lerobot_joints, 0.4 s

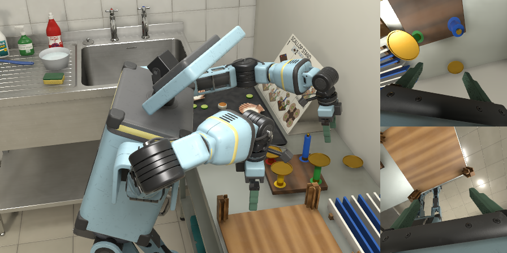R joints 12 134 32 124 136 -79 46, 333 -274 1190, 0 0 -100, 0 -100 0, 110. L joints 113 25 -80 63 84 -89 16, 657 184 1073, 20 -8 -98, 38 93 0, 89. Torso joints 458. Base. Camera 205 -1320 2092, -3 83 -55, 100 2 -1
{"right_j1.pos": 12.0, "right_j2.pos": 134.3, "right_j3.pos": 31.5, "right_j4.pos": 124.4, "right_j5.pos": 136.3, "right_j6.pos": -79.5, "right_j7.pos": 45.8, "right_grip.pos": 100, "left_j1.pos": 113.1, "left_j2.pos": 24.6, "left_j3.pos": -79.9, "left_j4.pos": 62.8, "left_j5.pos": 83.7, "left_j6.pos": -89.4, "left_j7.pos": 15.5, "left_grip.pos": 81, "t1.pos": 457.9, "forward.pos": 0.0, "left.pos": 0.0, "turn_left.pos": 0.0}

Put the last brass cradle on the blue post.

{"right_j1.pos": 12.1, "right_j2.pos": 134.3, "right_j3.pos": 31.5, "right_j4.pos": 124.3, "right_j5.pos": 136.4, "right_j6.pos": -79.6, "right_j7.pos": 45.8, "right_grip.pos": 100, "left_j1.pos": 114.1, "left_j2.pos": 20.0, "left_j3.pos": -81.7, "left_j4.pos": 58.7, "left_j5.pos": 77.6, "left_j6.pos": -89.3, "left_j7.pos": 43.6, "left_grip.pos": 81, "t1.pos": 457.5, "forward.pos": 0.0, "left.pos": 0.0, "turn_left.pos": 0.0}
